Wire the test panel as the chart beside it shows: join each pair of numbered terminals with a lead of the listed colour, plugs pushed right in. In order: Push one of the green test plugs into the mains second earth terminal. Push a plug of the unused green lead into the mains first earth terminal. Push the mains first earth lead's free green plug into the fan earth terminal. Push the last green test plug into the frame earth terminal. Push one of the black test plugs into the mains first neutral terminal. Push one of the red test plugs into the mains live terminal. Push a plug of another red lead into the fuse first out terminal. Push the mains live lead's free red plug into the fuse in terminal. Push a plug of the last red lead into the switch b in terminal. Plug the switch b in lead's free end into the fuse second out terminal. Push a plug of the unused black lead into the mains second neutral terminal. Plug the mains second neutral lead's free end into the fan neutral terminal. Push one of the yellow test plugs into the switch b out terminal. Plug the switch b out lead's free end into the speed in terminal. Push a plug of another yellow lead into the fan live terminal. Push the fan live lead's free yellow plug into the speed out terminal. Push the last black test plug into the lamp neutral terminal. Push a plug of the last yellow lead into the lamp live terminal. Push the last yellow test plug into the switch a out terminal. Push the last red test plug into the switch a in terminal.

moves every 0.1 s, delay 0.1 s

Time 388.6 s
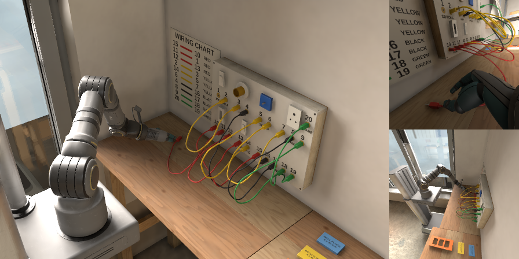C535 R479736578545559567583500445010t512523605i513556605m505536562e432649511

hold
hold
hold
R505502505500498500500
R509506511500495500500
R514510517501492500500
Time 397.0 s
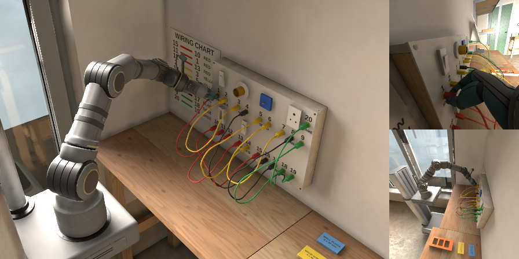C535 R519683565562561549562500421000t511532604i513550606m505538552e444629495

Rt500499500i500501500
Rt500499499i500502499
R501500499t500498499i500503499
R497495496t500492499i499508499m500499504
R492490491t501490500i500506500m500499503
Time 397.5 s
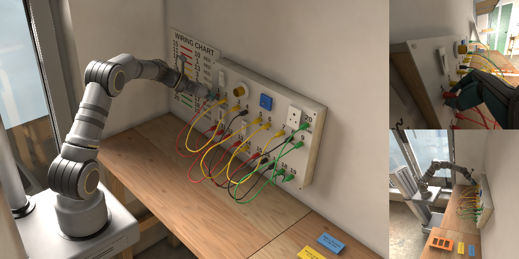C535 R519683565562561549562500421004t511529605i513552606m505538552e444629494

R484485486t501493500i500503500m500499506
R478483481t501497500
R472480475t501500500m500500505
R468479471m500500504
R464479469
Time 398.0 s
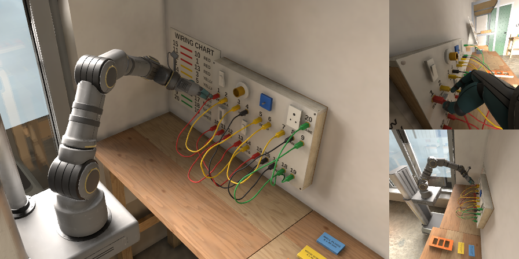C535 R512678559562561549562500421014t512521604i513558606m505536558e439621487

R464480469m500500502
R467481472
R472484476
R478488481
R484492485
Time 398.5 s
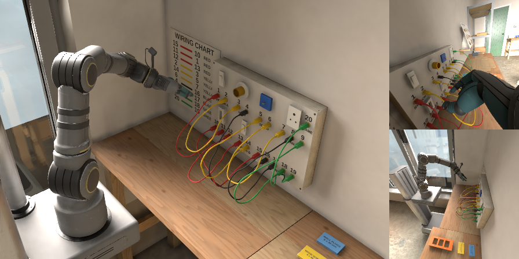C535 R496668546562560550562500422014t513521604i513558606m505536562e431613471

R491496491
hold
hold
hold
hold
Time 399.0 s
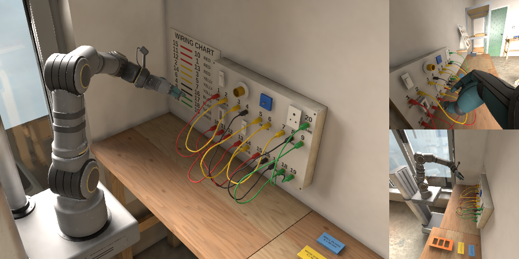C535 R490666541562561549562500421014t513521604i513558606m505536562e429611466

hold
hold
hold
hold
hold
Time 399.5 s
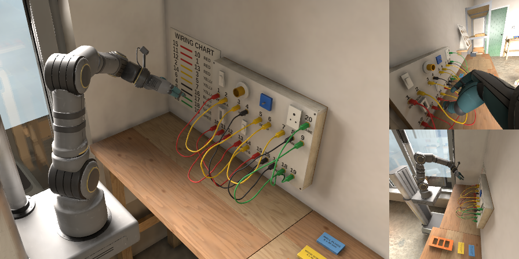C535 R490666541562561549562500421014t513521604i513558606m505536562e429611466

hold
hold
hold
hold
hold
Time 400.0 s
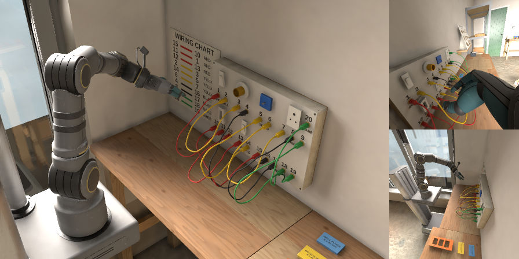C535 R490666541562561549562500421014t513521604i513558606m505536562e429611466

done
